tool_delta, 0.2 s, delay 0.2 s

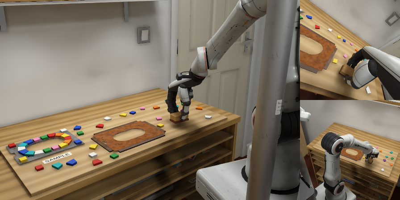R 117 487 1200, 0 100 0, -52 0 86, 34, tips 22 40 176, 34 95 178, 9 95 177, -14 59 80, -31 59 73. Base. Camera 550, 0 33 94, 100 1 0

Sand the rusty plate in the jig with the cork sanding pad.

R512499494500500515485t503528492i498486496m500486495r499502499l500500500 B500500500
